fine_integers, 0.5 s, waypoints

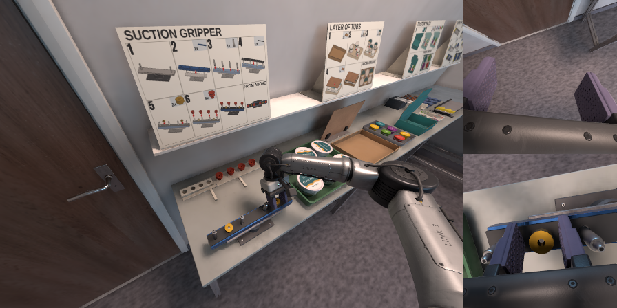R 457 -326 108, -45 -4 -89, -9 100 0, 42. L 294 457 370, 62 -4 -79, -34 -91 -22, 94. Base. Head -24 42. Camera 237 -34 635, 68 -30 -67, -41 -91 0
45655,-32578,10846,1149,-26689,317,4192,29351,45663,36989,-28161,6128,-9869,9400,0,0,0,-4180,7290

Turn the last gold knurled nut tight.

46260,-32590,10058,7134,-30536,35,4192,29372,45661,36961,-28161,6128,-9869,9400,-1,-20,0,-4165,7297
